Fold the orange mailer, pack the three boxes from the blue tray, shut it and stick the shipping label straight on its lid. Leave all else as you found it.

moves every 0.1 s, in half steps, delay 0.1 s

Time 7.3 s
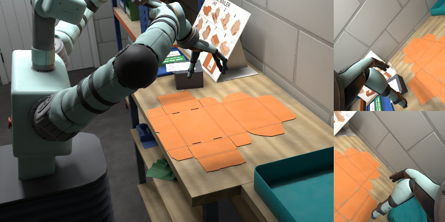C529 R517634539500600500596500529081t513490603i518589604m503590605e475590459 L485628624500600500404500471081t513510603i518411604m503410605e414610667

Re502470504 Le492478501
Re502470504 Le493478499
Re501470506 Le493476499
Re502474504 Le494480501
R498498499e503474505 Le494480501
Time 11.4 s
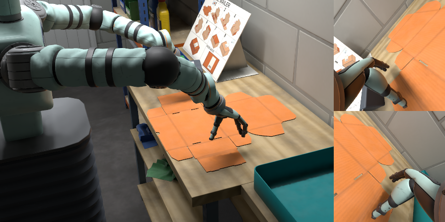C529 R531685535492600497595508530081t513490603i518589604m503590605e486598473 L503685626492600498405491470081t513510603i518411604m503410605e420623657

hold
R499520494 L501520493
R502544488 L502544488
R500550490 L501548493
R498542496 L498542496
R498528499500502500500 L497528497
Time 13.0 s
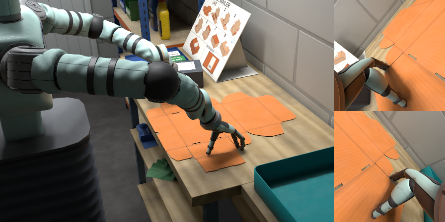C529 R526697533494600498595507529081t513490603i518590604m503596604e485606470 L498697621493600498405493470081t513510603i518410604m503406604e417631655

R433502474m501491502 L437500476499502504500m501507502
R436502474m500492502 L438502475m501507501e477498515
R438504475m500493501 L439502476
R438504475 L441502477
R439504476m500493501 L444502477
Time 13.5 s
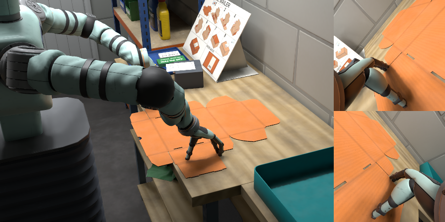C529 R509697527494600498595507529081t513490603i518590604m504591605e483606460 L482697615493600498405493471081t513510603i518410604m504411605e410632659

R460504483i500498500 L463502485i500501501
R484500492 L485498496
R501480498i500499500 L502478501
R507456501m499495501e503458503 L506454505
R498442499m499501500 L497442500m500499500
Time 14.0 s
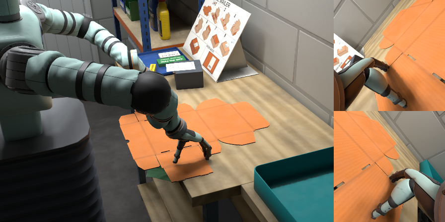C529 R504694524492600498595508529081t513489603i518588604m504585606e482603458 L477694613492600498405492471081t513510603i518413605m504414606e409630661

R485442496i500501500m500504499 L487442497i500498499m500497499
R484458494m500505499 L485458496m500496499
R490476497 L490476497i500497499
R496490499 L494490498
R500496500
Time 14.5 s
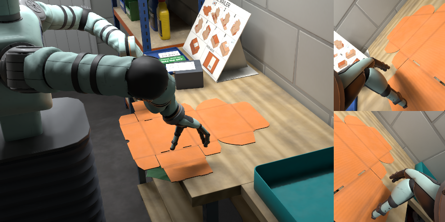C529 R501684523492600498595508529081t513489603i518590604m503589605e481596455 L475684612492600498405491471081t513510603i518413605m504410605e408625663

L500498500
hold
R500496500502504501500t500502501i500493501m500497500 L495496496501504498500t500498501i500503501m500503500
R514494501512516510500t500508501i500488501m500492500 L491498477503522497500t500496501i500505501m500505500
R529496503524528517500t500512501i500485501m500488500 L485502459505540494500t500495501m500505500e501502498
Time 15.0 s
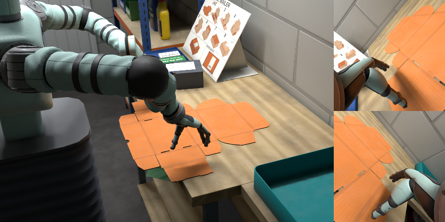C529 R502684524490599499596510527081t513490604i518585605m503588605e480596455 L475683611492600499404492474081t513510604i518413605m504412605e408625663

R536496504531534523500t500512501i500488500m500488500 L482504449506550492500t500495501i500505500m500505500
R536496504532536524500i500495500m500489500 L482502449505552491500m500505500
R536496504531534523500t500505499i500497500m500495500 L482502449505550491500t500497500
R535496505531534523500t500503498m500496500 L481502451506550492500t500497500i500501500
R533496504531536523500t500499500i500496500 L481504451506550492500t500498500i500503500m500502500
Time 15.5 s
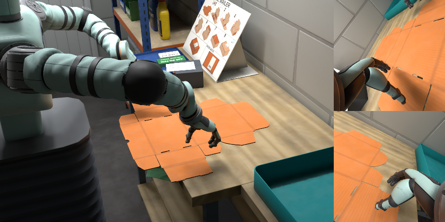C529 R512683526474591532596528500055t513505605i518571605m504573605e479598452 L471685598501600506402499521071t513503605i518419605m504419605e409627662

R533496504531536523500t501514500i500487499m500492499 L481504451505550494500t500486501i500512501m500506500
R533498504529534521500t500501500i500499500m500499500 L481502451505550494500t500498500i500502500m500501500
R533498504529534521500t500515498i500494499m500496499 L481502451505552491500t500503499i500496500m500498500
R532498505531534523500t499496499i500507500m500503500 L481502451505552491500e523488491
R532498505531536523500 L481504451505550494500
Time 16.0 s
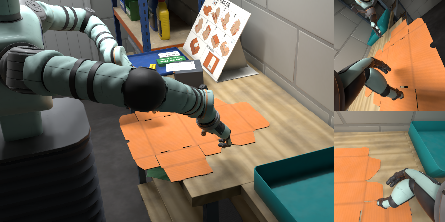C529 R522682529472570565584551481038t513515605i518564605m504567605e479602451 L466687584513599509424504565066t513499605i518421606m504421605e413626660

R532498505531536523500 L482502452505550494500
R532500505531534523500 L482502452506550492500
R531500507529534521500 L481510451506550492500
R528506513529534521500 L482520449505546494500
R523530532523526516500 L486540460503530497500
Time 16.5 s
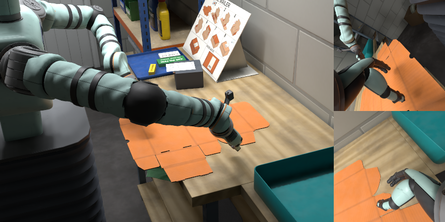C529 R532682531485543589562575475050t512508604i518570605m504570605e478612451 L462689571524597507462503593070t513502604i518420606m504420605e423624654

R516552547514518511500 L490554474501512498500
R508538535506510505500 L495544488
R500512516 L497522497
L496508502t500499500
R495498503
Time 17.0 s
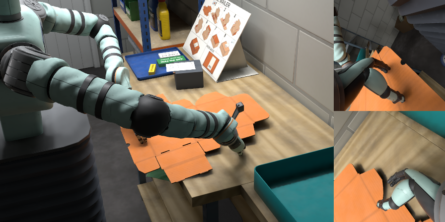C529 R535690539493533594553581476049t512508604i518570605m504570605e479620458 L461699565525597506471502596070t512502604i518420606m504420605e423631651

R488498527
R482498553e518484541 L500498500
R480498566m500502501e522480552
R479498563m499502501e519482552 L500494503500500497500
R485498540e511490534 L515474507503500484500
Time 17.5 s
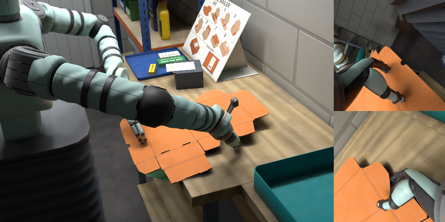C529 R532690550493533594553581476050t512508604i518570605m504570605e484616468 L461700565526597506471502596070t513503604i518420606m504420605e423631651

Re503500513 L534458509507500469500
Rm499503500 L553468515509498461500
L570484519510498456500
L578494522510498454500
R496496499501498498500m499503500 L573500524508498455500
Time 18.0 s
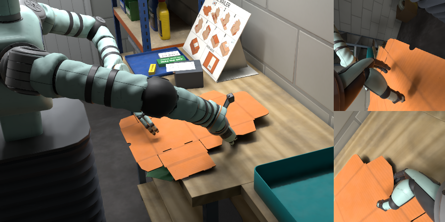C529 R531690553493533594553581475050t512508604i518570605m504569605e484615469 L476693570554583513471504596070t513502604i518420606m504420605e419636651

R490480497503492487500i500500501m499504500 L549512517507498467500
R478464498506486474500e513428516 L521522506506498479500
R469454493509482466500m501500500e519388552 L504526501503500487500
R469452487509480464500i500499500m501498500e507414532 L497528500502500491500
R466456485508480462500e497462487 L497524503
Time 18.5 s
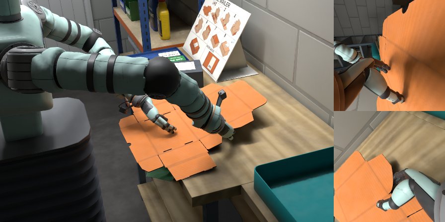C529 R527683552488530595571569487053t512508604i517573606m503572605e486597475 L486697573571568517472505596071t510503604i516420606m504420605e414645648

R463462482509482464500i501496500e491490457 Lt505499501i502500500
R458466481511482465500e487510437 L500510500500500500500t507500501i503501500
R454470483512480463500i501495499e482524428 Lt508500501
R450476482513480462500m500498499 Lt509500501i504501500
R447482480515480463500m500497499 Lt510499501
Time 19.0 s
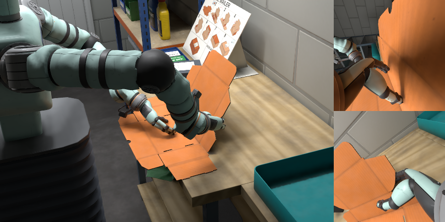C529 R516674547482526595591541506052t512508604i518572605m503572606e483599460 L485698573573566518471506596071t508503604i514419605m504419605e413647648

R444490480516480464500 Lt511499500i505501500
R441498480515480466500i500497500m500497500
R441504480514482467500 Lt512499500i505501501
R441508480514484470500i499498501 L499510502i506501501
R440514482511490480500m500496500 Lt513498501
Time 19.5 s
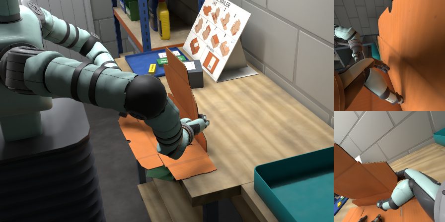C529 R500673541474521594596507525050t512508604i518569605m503572605e478609450 L486698573573566518471506596071t509503604i516419605m504419605e413647648

R440518485i500501500 Lt513498501i506502501
R459512490i500502500 Lt514498501i507502501
R483502496500498500500m501495500e500500500
R497498500 Lt514497501
Ri500501500
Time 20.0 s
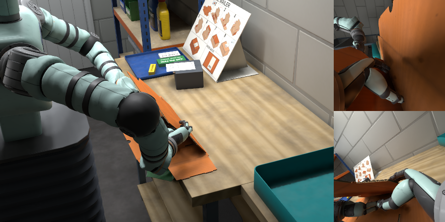C529 R490676538472520594596500529050t512508604i518570605m504570605e476612447 L486698573573566518472506596071t511503604i517419605m504419605e413646648

R502498501m500497499 Lt514497500
R528490513499498502500 Lt515497500
R564480529498494506500 L498514499
R576478534493500518500m499500500 Li507502500
R570482531486512530500 Lt516496500
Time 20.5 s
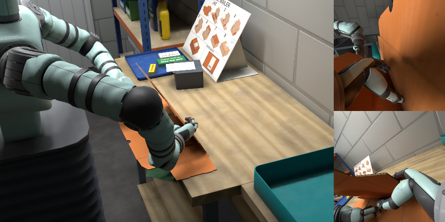C529 R499674542469520593595504531049t512508604i518571605m504568605e479608453 L486698573573566518472506596071t511503604i517420605m504419605e413646648

R562490528481518536500m499501500e521456543
R557498526482518537500
R555506524482520537500m500501500 Li506502501
R553512523482522537500 L497514500499500504500t516495500
R549518522484520536500m500501501 L497496510495496522500t516495501e527462512
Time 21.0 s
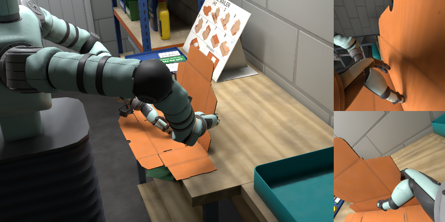C529 R516674550476525594591539513050t512508604i518571605m503569605e484600465 L486697573573566518472506596071t512503604i518419605m504419605e414646648

R546522520485520537500 L499476523490492541500e551414523
R534524497487512525500m500501500 L503474528488494550500t514497500e559392520
R515522466490500510500 L503482525487500554500t505499500i496499500e562384507
R505520450492494504500 L501490521487502554500t491502500i494498499e569372489
R502520447492494504500 L500492518485502553500t488504500e581352461
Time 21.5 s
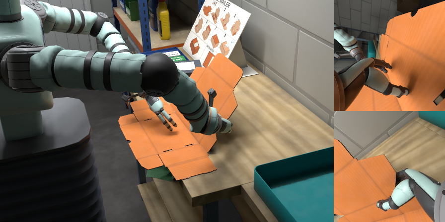C529 R525681548478531593580559499050t512508604i518571605m503571605e485600468 L486695578542590512468503595066t526498605i521420606m504419605e428619651

R497522456493494502500e502500501 L506496518491498536500t489503499e562390455
R490522468494496501500e498512493 L508504512e531456471
R485518480497498500500e496512489 L500512503
R481514492 L497514500
R480512496 L494514501
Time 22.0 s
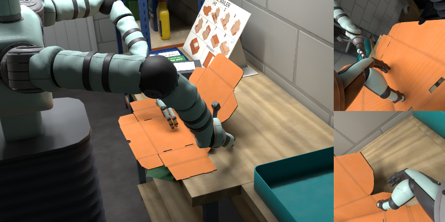C529 R523687538474534590579561500051t512508604i518571605m503571605e484602465 L486697581523597507467501594070t513502604i518419605m504419605e436607645

R480512496 L496514499
R487508497 L497516500500500500500
R496502499 Lt501500501
Li502500501
Lt502499501
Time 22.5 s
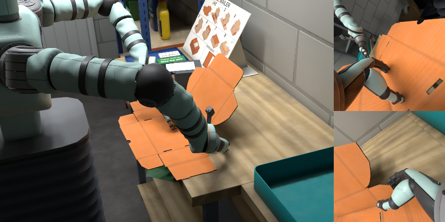C529 R520690538474534590580561500051t512508604i518571605m503571605e484604463 L486697581524597507467502594070t511503604i516420605m504419605e437608645

R500498503 Li503499500
L499516504i503498500
Lt502499500
R500500503 Lt502498500i503498500
Li504498500
Lt503498500
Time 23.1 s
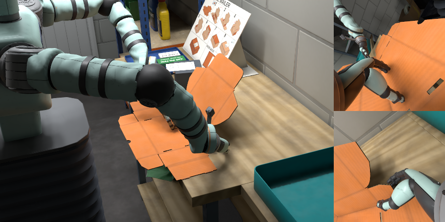C529 R520690538474534590580561500051t512508604i518571605m503571605e484605464 L486697581524597506466502594070t512502604i517420605m504419605e437608645

hold
hold
R490494500496492486500
R480492496491484470500 Lt502498501
R475488495493484468500e471536437
R474488494493486471500e491496477
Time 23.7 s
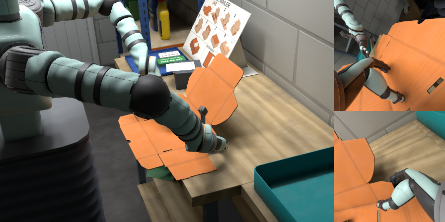C529 R517689537473543586588547505051t512508604i518571605m503571605e480610454 L486697581524597507466502594070t513502604i518420605m504419605e436608645

R467488499490486471500
R462486502485490467500
R458486501482490465500i500499500e517442542
R458490504479488465500e510462532
R459492515478488467500i500497500e508478528 Li504498500
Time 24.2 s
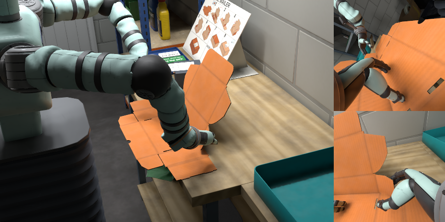C529 R507687536480562576598518510051t512508604i518573605m503571605e483596461 L486697581523597507466502594070t513502605i518420605m504419605e437608645

R460494527475490467500e511484540
R460498539471494469500e516486562
R465502549470498470500i500497500e517494586
R472508557472500472500e514510587 Li503497500
R484512564479506478500e509532574
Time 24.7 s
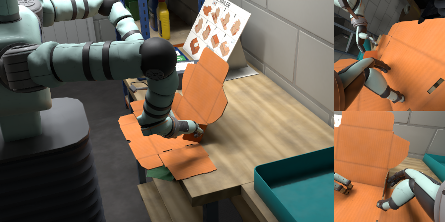C529 R498688546499582557599492512050t512508604i517570605m503571605e487594479 L486697581524597506466502594070t513502605i518420606m504419605e436608645

R496520564488512483500i501498500e505554561
R509528559494514485500i501499500e500568544 Li503498499
R515528548497514487500i501500500e496568530
R510516526e496540515
Ri500502500e499514502
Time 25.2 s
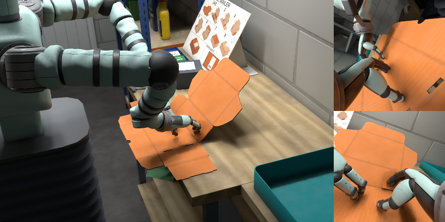C529 R500694558515585550598481502049t512508604i518569605m503570605e487608489 L486697581523597507466501594070t513502605i518419605m504419605e437608645

hold
hold
hold
R499492494502498501500m501501501
R490474474501492506500
R484460450503486513500
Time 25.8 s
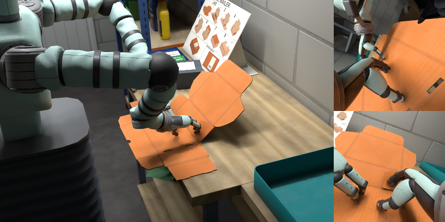C529 R500693557514585551598482504050t512508604i518570605m504570605e487606485 L486697581523597507466501594070t513502605i518419605m504419605e437608645

R484460435506484515500
R489466429510486516500m499500500
R492472424516492518500
R490482430518492512500
R471500456513482490500
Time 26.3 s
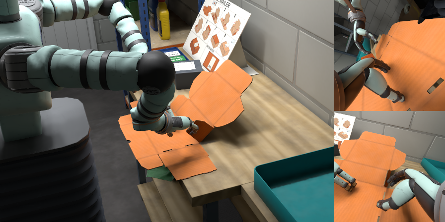C529 R496684539496580559599494513051t512508604i518570605m503571606e482598458 L486697581523597507466501594070t513502605i518419605m504419605e437608645

R454512480508474468500 Li503499501
R448516491506470458500
R445518491507468457500
R444518490507468457500
R445518491507470457500e481552482
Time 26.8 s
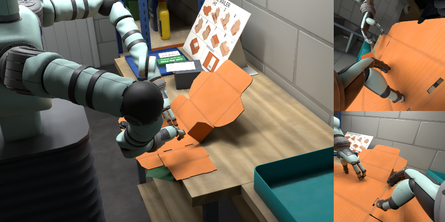C529 R483688534505576565585463536051t512508604i518570605m503571606e476613448 L486697581524597506466502594070t513502605i518420606m504419605e437608645

R445518491507470457500e482548488
R445518491507468457500 Li503498499
R448518491507468457500
R448518491506468458500
R447518492506470458500
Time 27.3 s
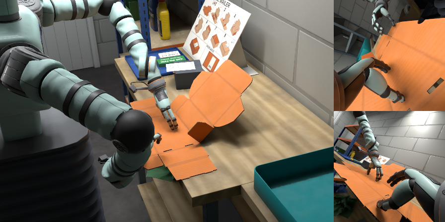C529 R469692531515567572549431553050t512508604i518570605m503571606e471624444 L486697581524597507466502594070t513502605i518419605m504419605e437607645

R442526491506472458500
R435548491505476465500e480556509 Lt503498500
R435572494503482477500e477570522
R446592500502490488500e467584530
R466598511e467582537
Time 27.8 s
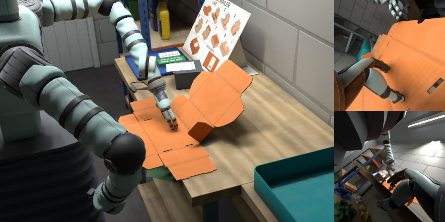C529 R453706529518558579514419557050t512508604i518570605m503571606e463642448 L486697581524597507466502594070t513502604i518419605m504419605e437607645

R507576526497500500500e483558546
R540546536e503528547
R552518537e517506540
R546498532
R526494516
